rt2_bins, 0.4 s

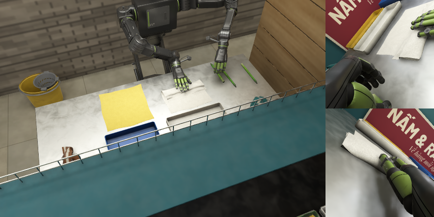R 528 18 819, 45 -4 -89, 89 -10 45, 29, tips 55 104 74, 27 143 97, 4 154 102, -18 144 98, -40 122 86. L 546 244 926, 14 -9 -99, -82 55 -17, 33, tips 15 -23 124, 21 -71 126, 4 -71 125, -13 -72 121, -28 -73 109. Base. Camera 1711 -508 2164, -61 20 -77, 33 94 -2

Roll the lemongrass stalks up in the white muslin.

0 128 128 128 128 128 128 179 128 128 128 128 128 128 128 128 128 128 128 128 128 128 127 128 128 128 128 128 128 167 128 128 128 128 128 128 128 128 128 128 128 128 128 128 128 128 128 128
